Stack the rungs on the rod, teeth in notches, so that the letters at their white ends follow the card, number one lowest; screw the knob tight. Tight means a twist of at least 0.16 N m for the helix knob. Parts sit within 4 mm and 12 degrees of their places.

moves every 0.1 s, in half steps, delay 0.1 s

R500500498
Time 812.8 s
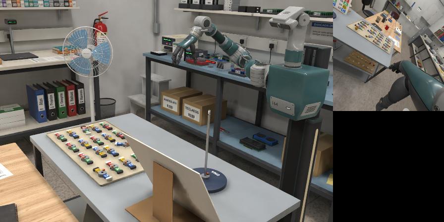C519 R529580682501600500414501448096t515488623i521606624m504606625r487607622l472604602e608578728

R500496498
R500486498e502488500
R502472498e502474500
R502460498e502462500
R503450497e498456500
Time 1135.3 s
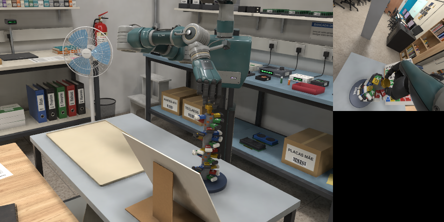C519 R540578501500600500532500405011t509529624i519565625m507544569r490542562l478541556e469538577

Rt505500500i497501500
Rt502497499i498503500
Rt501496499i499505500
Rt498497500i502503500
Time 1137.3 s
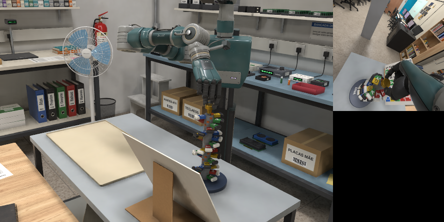C519 R540578500500600500532500405012t511528624i519565626m507544569r490542562l478541556e469538577

Rt503499499i497502499
Rt502496499i499505499
Rt500496500i500504500
Rt494498500i505502500
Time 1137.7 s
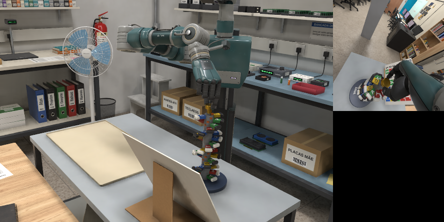C519 R540578501500600500532500405016t515526624i515569625m507544569r490542562l478541556e469538577

Rt488502500i512498500
Rt485506500i515494500
Rt489508500i511492500
Rt497509500i503491500
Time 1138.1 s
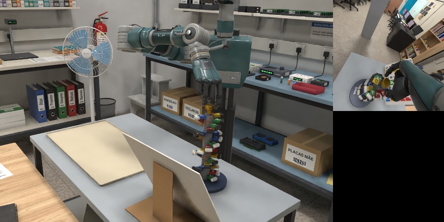C519 R540578501500600500532500405013t500528624i530567625m507544569r490542562l478541556e469538577

Rt506512499i496488498
Rt510514498i492486496
Rt512509499i494491497
Ri494491497
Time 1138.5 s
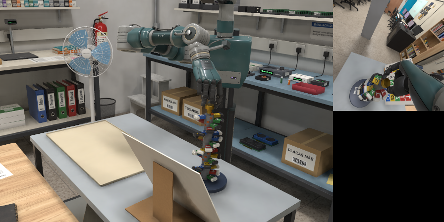C519 R540578501500600500532500405002t500535624i529559625m507544569r490542562l478541556e469538577

Rt512508498i494491496
Rt513509498i494491496
Rt513510497i494491496
Rt513511497i493490496
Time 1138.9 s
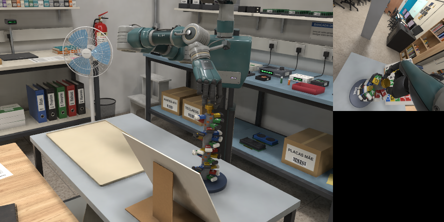C519 R540578501500600500532500405008t504531624i525562625m507544569r490542562l478541556e469538577

Rt513513496i494489496
Ri495488496
Rt509515495i497487496
Rt503500499i497501499
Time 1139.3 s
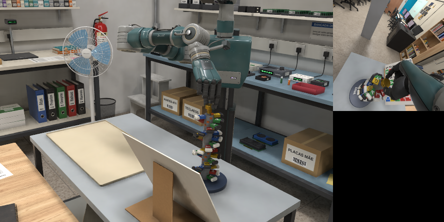C519 R540578501500600500532500405012t513528625i517566625m507544569r490542562l478541556e469538577

Rt501497499i499504499
Rt500496500i500505500
Rt497497500i504503500
Rt490500500i509499500
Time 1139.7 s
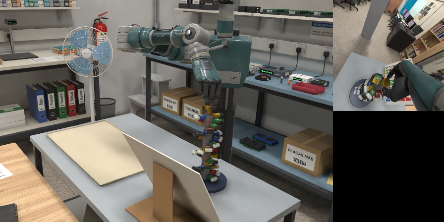C519 R540578501500600500532500405018t514525624i515571625m507544569r490542562l478541556e469538577

Rt485505500i514495500
Rt486508500i513492500
Rt494509500i507492500
Rt503511499i498490498
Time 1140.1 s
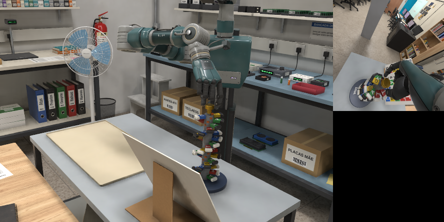C519 R540578501500600500532500405010t498530624i531565625m507544569r490542562l478541556e469538577

Rt510513499i493487497
Rt511513498i493488496
Rt512508499i495491497
Ri494491497
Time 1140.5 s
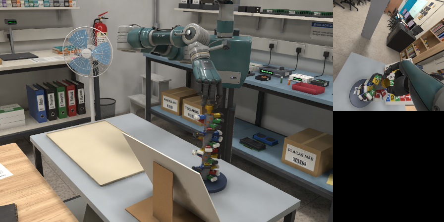C519 R540578501500600500532500405002t500535624i529559625m507544569r490542562l478541556e469538577

Rt513508498i494491496
Rt513510497i493491496
Rt513511497i493491496
R503500503t513512496i493490496
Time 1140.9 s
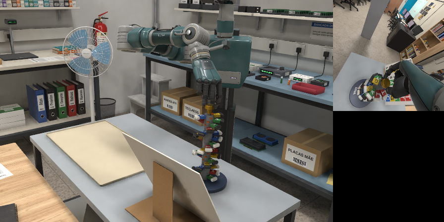C519 R540578500500600500532500405008t505530624i524563625m507544569r490542562l478541556e469538577

Rt512513496i495488496
Rt511514495i497487496
Ri499487496
Rt502498500i498503500
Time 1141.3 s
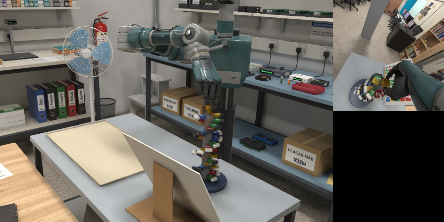C519 R540578500500600500532500405012t514528624i516566625m507544569r490542562l478541556e469538577

Rt500496500i499505500
Rt498496500i501505500
Rt493498500i507501500
Rt487503500i513497500
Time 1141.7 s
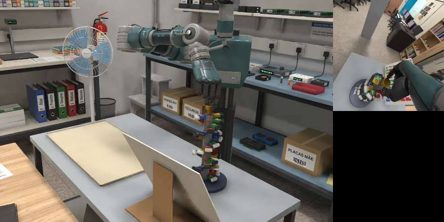C519 R540578501500600500532500405018t514524624i516571625m507544569r490542562l478541556e469538577

Rt485507500i515493500
Rt490509499i510492499
Rt499510499i501491499
Rt507512499i494488498
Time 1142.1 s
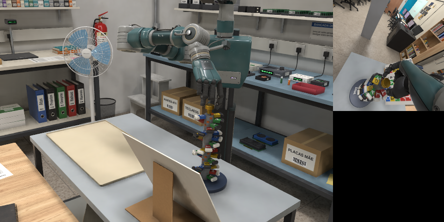C519 R540578501500600500532500405007t498532624i532563625m507544569r490542562l478541556e469538577

Rt510513498i492487496
Rt512508500i494491497
Rt512508499
Rt513508498i495491496
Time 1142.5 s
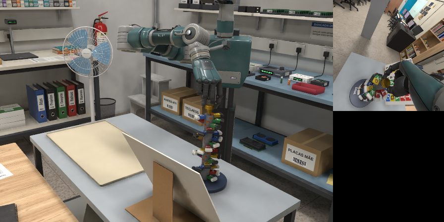C519 R540578501500600500532500405003t501534624i528560625m507544569r490542562l478541556e469538577

Rt513509498i494491496
Rt513510497i493491496
Rt513511497i493490496
Rt512513496i494489496
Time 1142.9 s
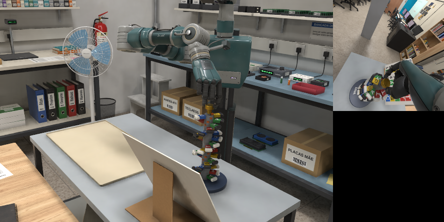C519 R540578501500600500532500405009t506530624i523564625m507544569r490542562l478541556e469538577

Rt511514496i496487496
Ri498487496
Rt503499499i497501499
Rt502496499i499504500
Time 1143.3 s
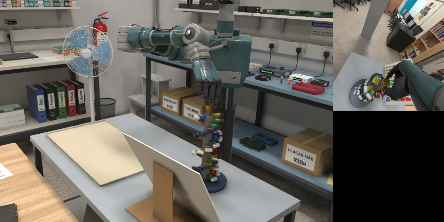C519 R540578501500600500532500405012t513528625i516566625m507544569r490542562l478541556e469538577

Rt501496499i500504500
Rt496498500i505503500
Rt489501500i511499500
Rt485506500i514495500
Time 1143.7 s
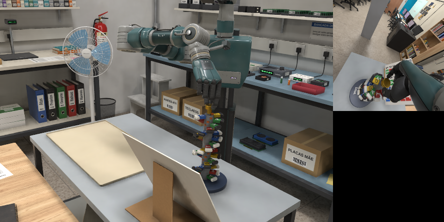C519 R540578501500600500532500405018t512524624i518571625m507544569r490542562l478541556e469538577

Rt487508500i512492500
Rt495509500i504492499
Rt504511499i497489498
Rt510513498i493487496
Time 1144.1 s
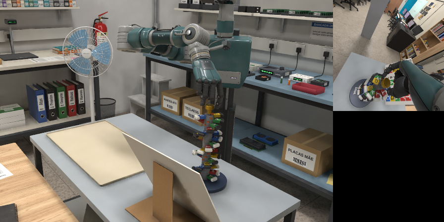C519 R540578501500600500532500405005t498533624i531562625m507544569r490542562l478541556e469538577

Rt512509499i494490497
R504500501
Rt512508499i494491497
Rt513509498i494491496
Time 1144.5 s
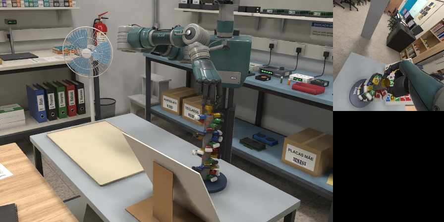C519 R540578501500600500532500405004t501534624i528560625m507544569r490542562l478541556e469538577

Rt513509497i493491496
Rt513511497i493490496
Rt513512496i494489496
Rt512514496i495488496
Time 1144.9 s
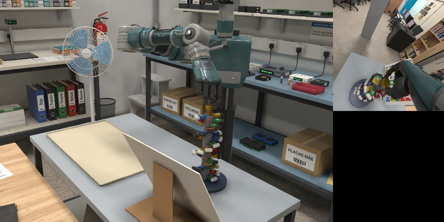C519 R540578500500600500532500405010t507529624i521564625m507544569r490542562l478541556e469538577

Rt511515495
Rt505500500i497501500
R503500503t503498500i499504500
Rt502496500i499505500
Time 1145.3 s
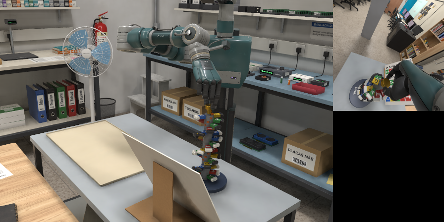C519 R540578501500600500532500405014t513527624i515567625m507544569r490542562l478541556e469538577

Rt498497500i502503500
Rt492499500i508500500
Rt486504500i514496500
Rt486508500i514493500
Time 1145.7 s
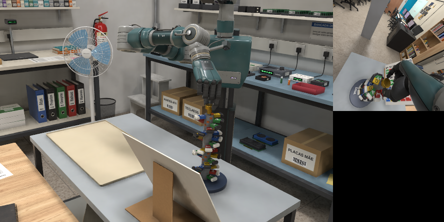C519 R540578501500600500532500405018t509524624i521570625m507544569r490542562l478541556e469538577

Rt492509499i508492499
Rt501510499i500490498
Rt508513499i494488497
Rt511513498i493487496
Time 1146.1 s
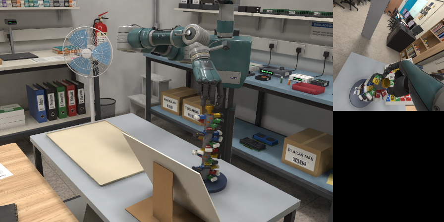C519 R540578501500600500532500405003t499534624i530560624m507544569r490542562l478541556e469538577

Rt512508499i494491497
hold
Rt513508499i494491497
Rt513510497i494491496
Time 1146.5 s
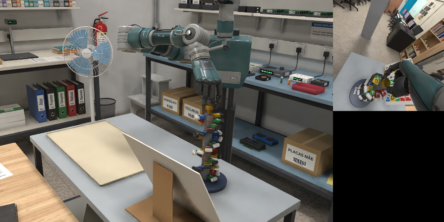C519 R540578501500600500532500405005t502533624i528560625m507544569r490542562l478541556e469538577

Rt513511497i493491496
Rt513512496i493490496
Rt513513496i494489496
Ri495488496
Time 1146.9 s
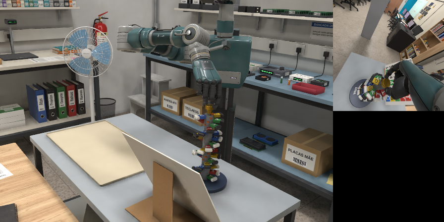C519 R540578501500600500532500405011t508529624i520565625m507544569r490542562l478541556e469538577

hold
Rt503499499i498502500
Rt501496499i500505500
Rt499496499i501505500
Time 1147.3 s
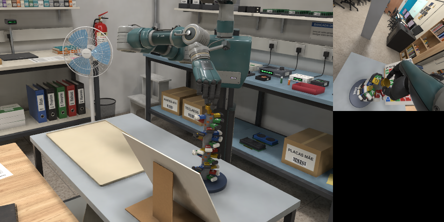C519 R540578501500600500532500405014t515527624i515568625m507544569r490542562l478541556e469538577

Rt494498500i506502500
Rt488502500i512498500
Rt485507500i515493500
Rt488509500i510492500
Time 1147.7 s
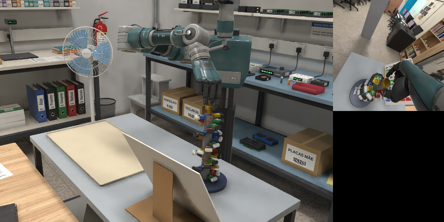C519 R540578501500600500532500405017t506525624i525569625m507544569r490542562l478541556e469538577

Rt497509500i503491499
Rt506512499i496489497
Rt511513498i493487496
Rt512509499i494491497
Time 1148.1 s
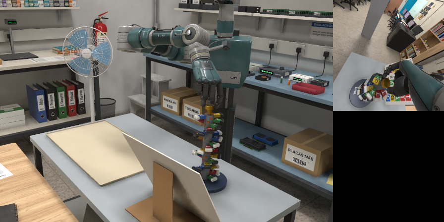C519 R540578501500600500532500405002t500535624i530559624m507544569r490542562l478541556e469538577

Rt512508499i494491497
Rt512508499i494491497
Rt512509498i493491497
Rt513510497i493491496
